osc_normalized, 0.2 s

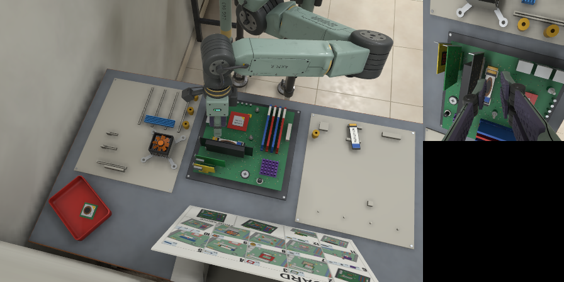R 610 -40 869, 17 -1 -99, -96 -23 -16, 22. Base. Camera 1014 102 1681, -40 -16 -90, -24 97 -7

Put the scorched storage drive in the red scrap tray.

[0.035, 0.140, -0.117, 0.046, -0.036, -0.245, 0.68, 0.000, 0.000, 0.000]
